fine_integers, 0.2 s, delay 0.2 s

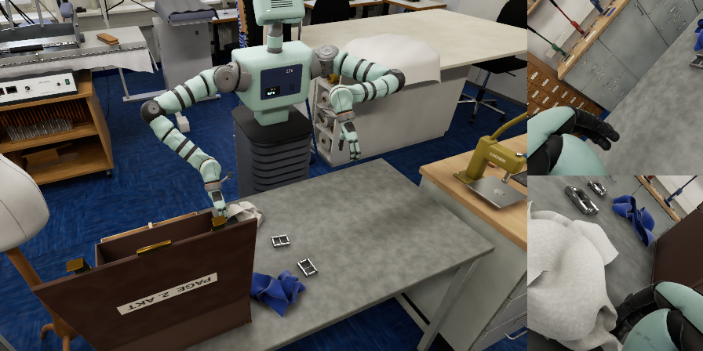R 368 -379 12, 1 0 -100, 100 -8 1, 24, tips 13 21 104, 18 59 105, 4 58 105. L 475 82 253, 0 0 -100, -100 0 0, 65, tips 13 -1 104, 18 -78 105, 3 -78 105. Base. Camera 1308 -578 935, -74 30 -61, 38 92 -2
36829,-37919,1210,23039,21249,164,2447,1308,2130,10417,1814,5897,10522,364,5777,10533,47534,8208,25259,-22144,22252,1,6470,1264,-73,10450,1770,-7798,10548,318,-7806,10524,0,0,0

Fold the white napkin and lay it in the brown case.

36728,-37861,1040,23038,21248,165,242,1381,3994,9935,1718,4548,10225,366,4892,10338,47556,8188,25251,-22151,22259,-8,6477,1269,-71,10447,1774,-7793,10551,322,-7824,10525,-3,8,0
